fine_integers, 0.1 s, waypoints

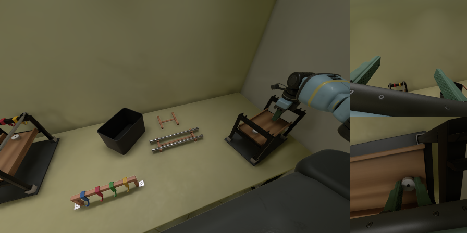R 462 -694 138, -1 0 -100, 27 -96 0, 25. L 405 402 619, 99 -12 -7, -14 -92 -37, 110. Base. Head -20 44. Camera 159 -28 638, 68 -25 -70, -34 -94 0
46223,-69356,13821,31095,4307,-128,2511,40491,40179,61872,-21093,5326,-20171,11000,0,0,0,-3485,7692

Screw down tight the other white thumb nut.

46317,-69416,13727,31239,-2985,19,27,40499,40173,61899,-21114,5320,-20142,11000,-3,-62,-7,-3382,7674
